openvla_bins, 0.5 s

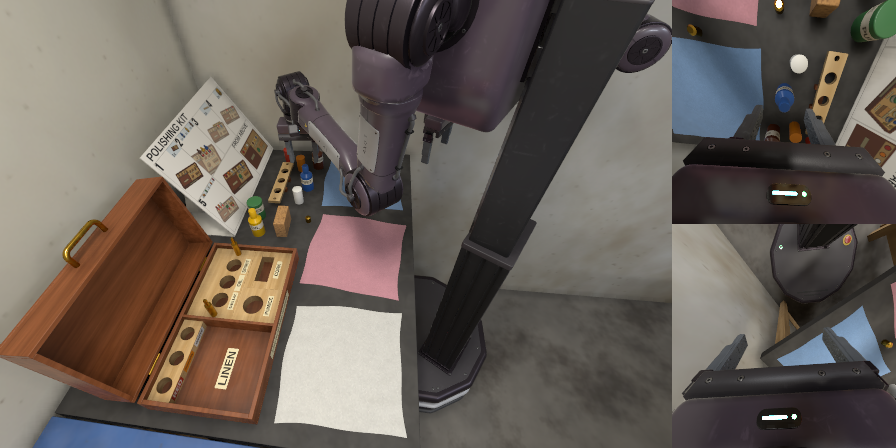R 293 -221 959, 5 67 74, -63 59 -50, 110. L -94 -194 954, 6 67 74, -99 -3 10, 60. Base. Camera 1508, -5 -67 -74

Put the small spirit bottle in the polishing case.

128 128 128 128 128 128 255 129 148 150 128 128 128 132 128 128 128
